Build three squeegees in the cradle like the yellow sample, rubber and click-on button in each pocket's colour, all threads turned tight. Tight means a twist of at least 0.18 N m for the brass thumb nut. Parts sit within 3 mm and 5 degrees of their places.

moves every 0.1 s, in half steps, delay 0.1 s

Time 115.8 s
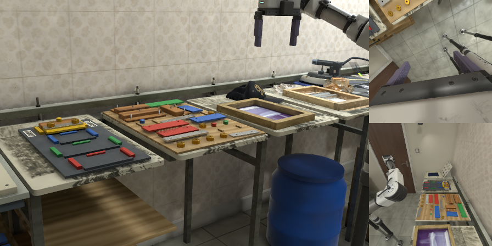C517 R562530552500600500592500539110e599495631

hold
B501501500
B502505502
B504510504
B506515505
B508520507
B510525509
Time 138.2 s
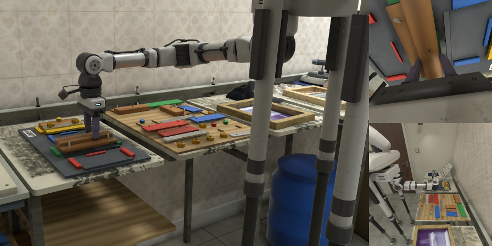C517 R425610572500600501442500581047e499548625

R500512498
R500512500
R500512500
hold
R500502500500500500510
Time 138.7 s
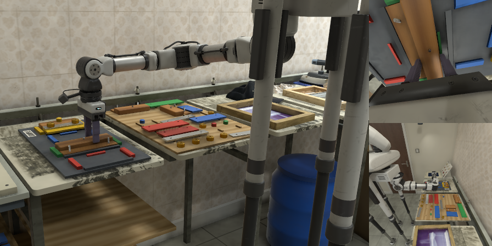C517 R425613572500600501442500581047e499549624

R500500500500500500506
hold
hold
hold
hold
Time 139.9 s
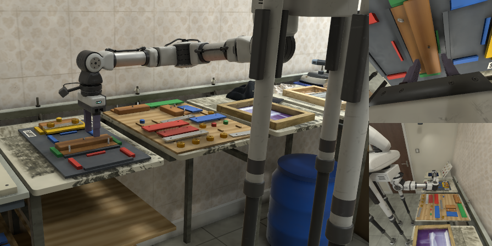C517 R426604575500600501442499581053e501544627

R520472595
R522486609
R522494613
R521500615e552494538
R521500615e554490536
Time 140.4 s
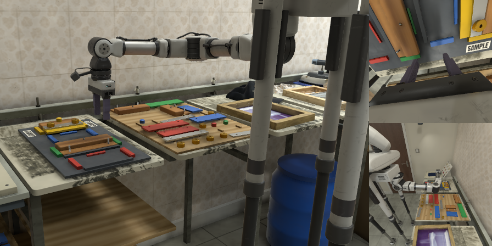C517 R430599600500600500442500581061e514542638

R523500615e551490532
R521500615
R521500615502500498500
R522500613
R522500613
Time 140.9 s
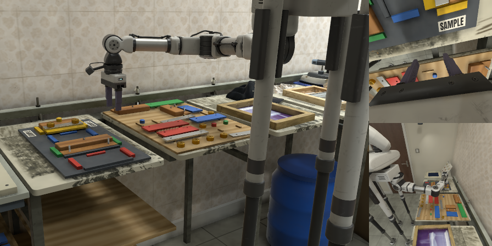C517 R436599629501600501442500581061e526541645

R521500615e531494513
R521500615e525490511
R521500615e519490508
R522502613500502500500e509492505
R522504611
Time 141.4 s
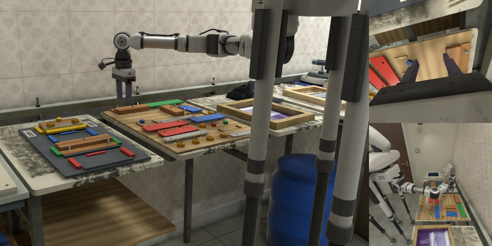C517 R442599658501600501442500581061e532539647

R517512599
R513520578
R509526547
R503522525
R501514508
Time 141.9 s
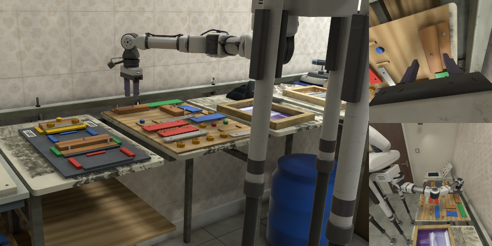C517 R446603678501600500442501582061e530541646

R500506502
hold
hold
hold
R500516500
R500532500502502502500
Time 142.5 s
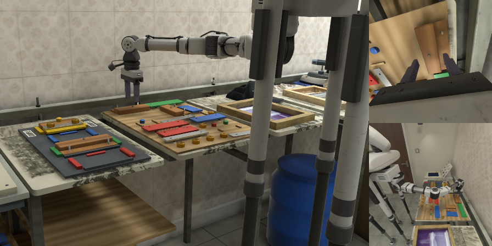C517 R446605679501600501442500582061e530542646

R500538500
R500530500
R500524500
R500520500e500506498
R500512500e498498500
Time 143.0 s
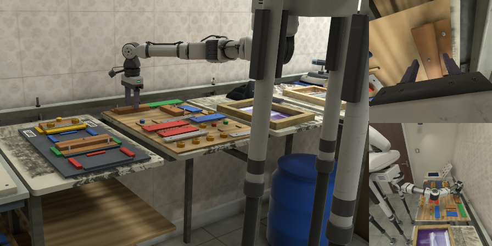C517 R446613678500600501443499582061e530546646

R500504500
hold
R500500500500500500460
R500500500500500500460
R498500500500500500460
hold
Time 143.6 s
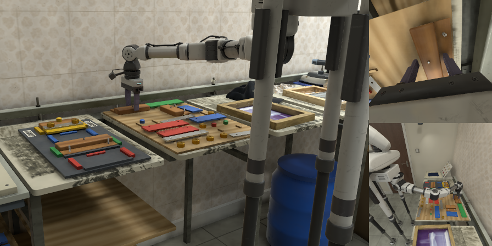C517 R446614679501600501443499582061e530545646

hold
R500502500500500500460
R500500500500500500490
R500500500500500500490
R500500500500500500490
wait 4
R500482500
R500460498500498500500
R500442486500490500500
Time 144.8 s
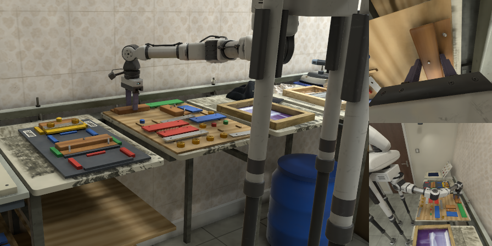C517 R445612678500600501443499582047e530544646

R499438470500480500500
R499450456500470500500
R498466445500464500500e515484508
R497482441500460500500e513490506
R497488441500460500500e508492505
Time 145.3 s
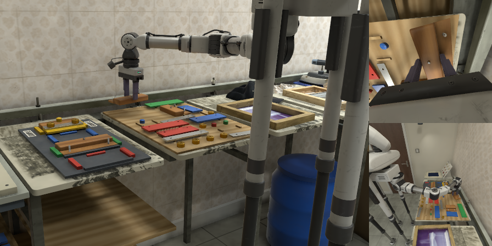C517 R445600669500600502426499567047e534539648

R497496441498460500500e504496502
R497498441498462500500
R495498441500462500500
R497500441500460500500
R497500441500460500500
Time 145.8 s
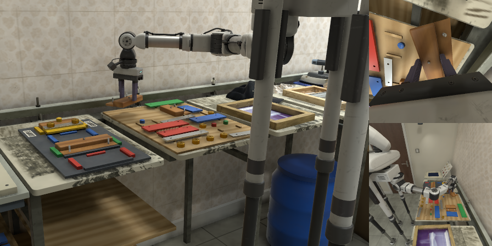C517 R444599654500600501407499538047e535539648

R497500441500460500500
R495500441500462500500
R495500441500462500500e490498497
R497500441500460500500e488496497
R497498441500460500500e490494497
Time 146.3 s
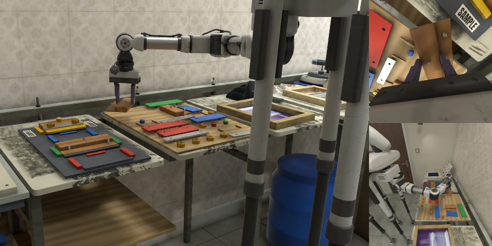C517 R443599639500600501400500503047e533539648

R497498441498462500500e490496497
R496498443498462500500
R496498443500460500500
R497498441500460500500
R497500441500462500500
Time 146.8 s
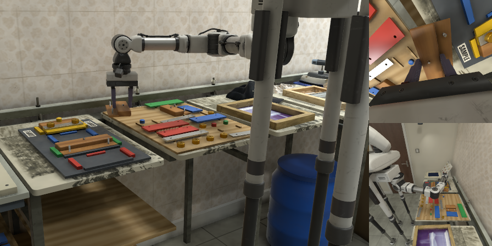C517 R442599624500600500405500468047e530539647

R497500441500462500500
R497500441500460500500
R497498441500460500500e477496489
R497498441498460500500e477494489
R497498441500462500500e473496487
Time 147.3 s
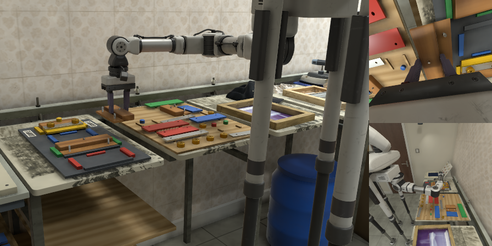C517 R441599609500600500422500438047e524539644

R497502441500462500500e473496487
R495500441500462500500
R496498443500460500500
R496498443500460500500
R497498441500460500500
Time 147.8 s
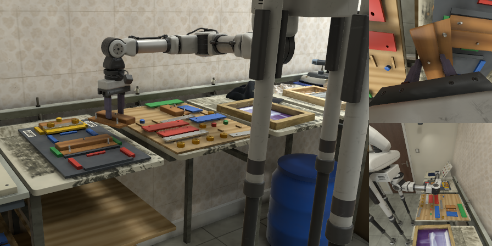C517 R440599594500600500448500415047e517539640

R497500441500462500500
R497500441500462500500
R497500441500462500500
R497498441500460500500e466492476
R497498441500460500500
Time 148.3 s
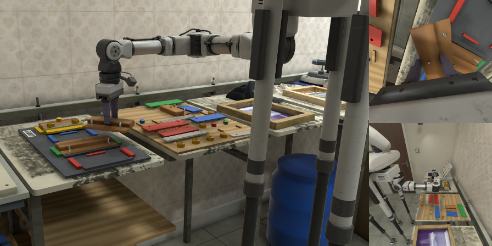C517 R439599579501600500480500402047e509539635

R495498441500460500500
R496500443498462500500
R496500443498462500500
R496500443500462500500
R495500441500460500500
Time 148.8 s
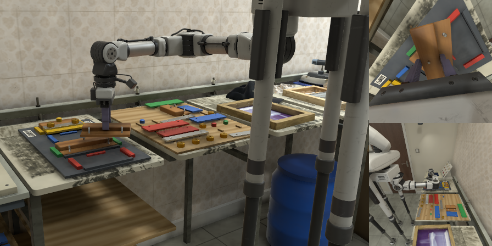C517 R438599564501600500515500401047e501539628

R497502441500460500500e468494466
R497506441500460500500e468496464
R496510443500462500500e470500464
R498520449500466500500e474510467
R497526459500474500500e479508473
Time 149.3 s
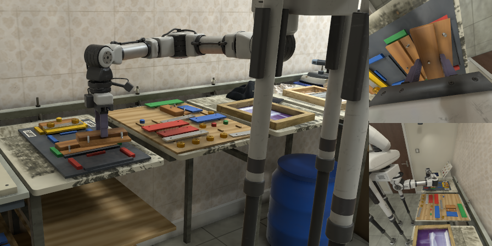C517 R437602548501600501550500413047e493539619

R499528474500482500500e486514480
R499522488e495512491
R500514496
hold
hold
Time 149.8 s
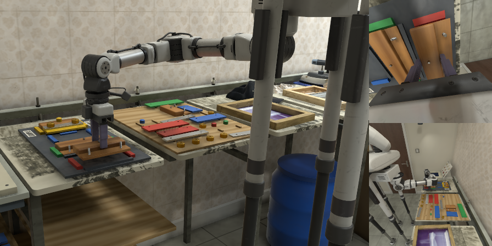C517 R436607544501600501557500418047e491541616

R500500500500498500500
hold
hold
hold
R500500500
R500506500
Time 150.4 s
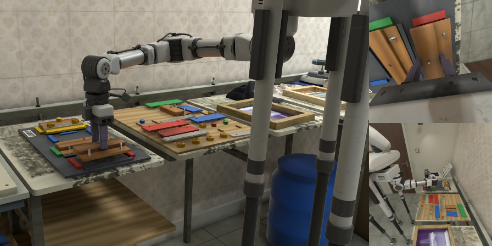C517 R436607544501600501558500418047e491541616

R500510502
R500512502
R498510500500500502500
R500510498
R500510500
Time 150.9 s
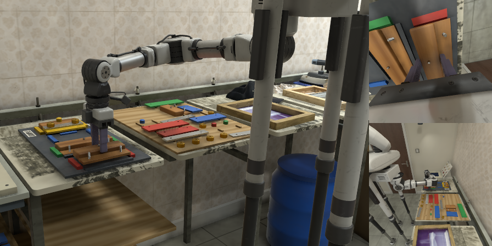C517 R436610544500600501558501418047e491543616

R500512502
R500512500
R500512500
hold
R500504500500500500510
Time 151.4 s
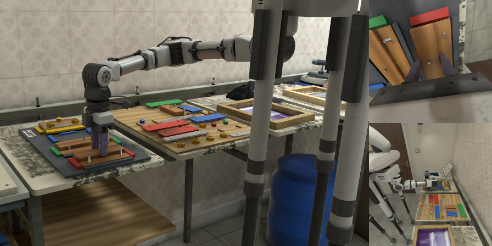C517 R436613545500600501558500418047e491544616

R500500500500500500506
hold
hold
hold
hold
hold
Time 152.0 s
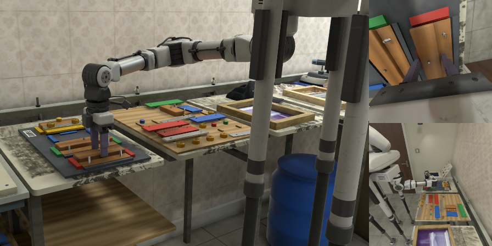C517 R436613545500600501558500418053e491545616

R500480500
R502458504500500500508
R506444517500506500500
R514444536500512500500
R525454563500522500500
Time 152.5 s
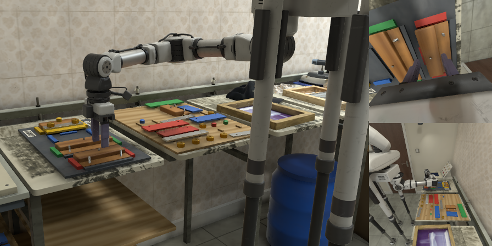C517 R438603548500600501554500416053e493540619

R534468588500530500500e559482567
R541486603500534500500e574488575
R540496609500536500500e581494571
R542500609500536500500e585498566
R542500609500536498500
